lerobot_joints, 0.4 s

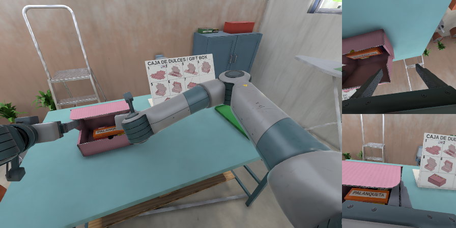R joints 90 24 -99 125 -157 99 105, 676 -58 927, 90 -3 -44, -6 -100 -4, 2. L joints 82 51 -77 138 33 -87 76, 638 209 969, 86 -6 -51, 10 99 4, 111. Torso joints 574. Base. Head -21 37. Camera 134 -30 1315, 74 -28 -61, -35 -94 0
{"right_j1.pos": 90.3, "right_j2.pos": 23.8, "right_j3.pos": -99.0, "right_j4.pos": 124.7, "right_j5.pos": -157.2, "right_j6.pos": 98.5, "right_j7.pos": 105.0, "right_grip.pos": 2, "left_j1.pos": 81.9, "left_j2.pos": 51.4, "left_j3.pos": -77.5, "left_j4.pos": 138.0, "left_j5.pos": 32.9, "left_j6.pos": -87.2, "left_j7.pos": 76.3, "left_grip.pos": 87, "t1.pos": 574.3, "forward.pos": 0.0, "left.pos": 0.0, "turn_left.pos": 0.0, "pan.pos": -20.6, "tilt.pos": 37.2}

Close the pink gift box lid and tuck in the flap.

{"right_j1.pos": 90.2, "right_j2.pos": 24.0, "right_j3.pos": -98.9, "right_j4.pos": 124.8, "right_j5.pos": -157.2, "right_j6.pos": 98.3, "right_j7.pos": 105.2, "right_grip.pos": 0, "left_j1.pos": 95.3, "left_j2.pos": 53.6, "left_j3.pos": -75.6, "left_j4.pos": 122.0, "left_j5.pos": 71.9, "left_j6.pos": -76.7, "left_j7.pos": 33.1, "left_grip.pos": 87, "t1.pos": 574.2, "forward.pos": 0.0, "left.pos": 0.0, "turn_left.pos": 0.0, "pan.pos": -20.6, "tilt.pos": 37.2}
